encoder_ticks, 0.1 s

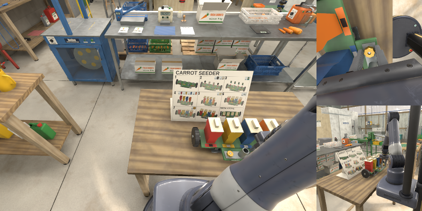R joints 53 29 111 5 38 -153, 283 -274 86, 7 0 -100, -99 -11 -7, 32. Torso joints 534. Base. Camera 18 155 716, 65 2 -76, 4 -100 0
2651,2373,3308,2111,2486,303,32,534,0,0,2048

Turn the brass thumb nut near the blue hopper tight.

2652,2375,3306,2113,2488,431,20,534,0,0,2048
